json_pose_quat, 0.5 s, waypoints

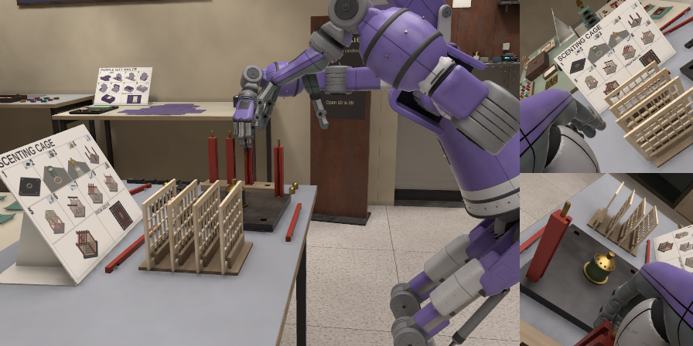R 605 -178 156, 0 0 -100, 5 100 0, 22, tips 15 26 124, 24 63 126, 6 64 126, -10 40 66. L 368 440 325, 0 0 -100, -100 0 0, 96, tips 15 12 123, 21 -106 124, 4 -106 125, -13 -107 122. Base. Camera 222 1402 481, 21 -95 -25, -98 -21 -2
{"right": {"position": [0.605, -0.178, 0.156], "rotation": [0.001, 0.027, 1.000, 0.000], "gripper": 0.022, "thumb": [0.015, 0.026, 0.124], "index": [0.024, 0.063, 0.126], "middle": [0.006, 0.064, 0.126], "ring": [-0.010, 0.040, 0.066]}, "left": {"position": [0.368, 0.440, 0.325], "rotation": [0.000, 0.707, -0.707, 0.000], "gripper": 0.096, "thumb": [0.015, 0.012, 0.123], "index": [0.021, -0.106, 0.124], "middle": [0.004, -0.106, 0.125], "ring": [-0.013, -0.107, 0.122]}, "base": [0.000, 0.000, 0.000]}

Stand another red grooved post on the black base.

{"right": {"position": [0.605, -0.177, 0.191], "gripper": 0.006, "thumb": [0.016, 0.035, 0.123], "index": [0.023, 0.061, 0.124], "middle": [0.007, 0.059, 0.124], "ring": [-0.010, 0.040, 0.060]}, "base": [0.000, 0.000, -0.001]}
